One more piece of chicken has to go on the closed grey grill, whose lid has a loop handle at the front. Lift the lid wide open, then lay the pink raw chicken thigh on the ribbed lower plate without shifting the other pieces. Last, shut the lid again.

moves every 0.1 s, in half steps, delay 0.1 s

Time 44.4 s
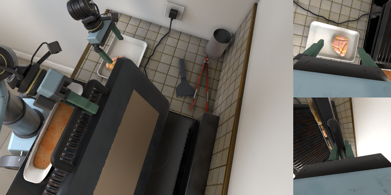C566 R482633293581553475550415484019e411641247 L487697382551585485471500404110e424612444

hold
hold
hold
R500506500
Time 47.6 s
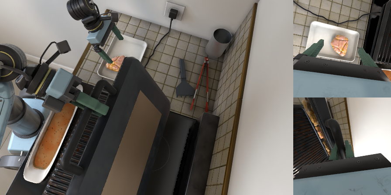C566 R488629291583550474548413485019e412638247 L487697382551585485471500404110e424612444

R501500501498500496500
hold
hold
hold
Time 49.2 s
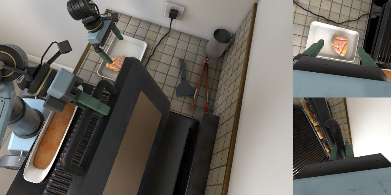C566 R489629291583550474547413485019e413638247 L487697382551585485471500404110e424612444

R522486494
R525484493498500493500
R522486494497498492500
R514490497
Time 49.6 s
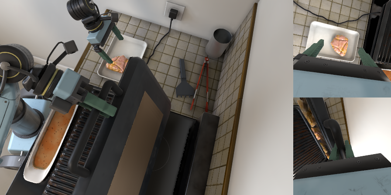C566 R494626289584548474545412486019e413637248 L487697382551585485471500404110e424612444

R507494498
hold
hold
hold
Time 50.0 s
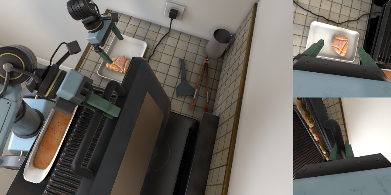C566 R495625289584547474545412486019e414636248 L487697382551585485471500404110e424612444

hold
R500498500
hold
hold
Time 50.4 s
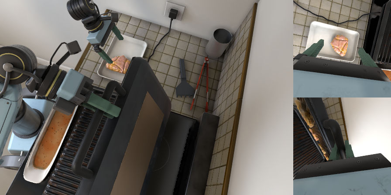C566 R495625289584547474545412486019e414636248 L487697382551585485471500404110e424612444

R513492495497500494500
R527486492497500492500
R531484490
R527488492498500493500
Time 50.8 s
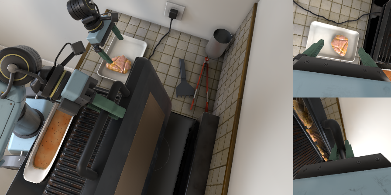C566 R499624287585545473543411487019e414635249 L487697382551585485471500404110e424612444

R518490495
hold
R503498500
hold
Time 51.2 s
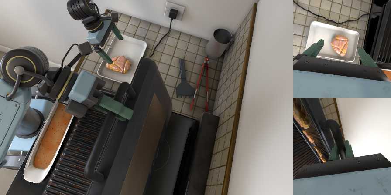C566 R502622286586544473542410487019e415634249 L487697382551585485471500404110e424612444

hold
R500498500498500496500
hold
R501498501
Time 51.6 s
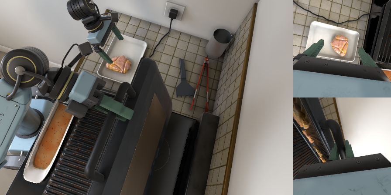C566 R503622286586543473541410487019e415634249 L487697382551585485471500404110e424612444

hold
hold
hold
R503498500
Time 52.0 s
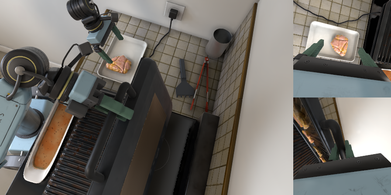C566 R503622286586543473541410487019e415634249 L487697382551585485471500404110e424612444

R514494497497498494500
R527488492497498492500
R531488490
R531498490497500494500
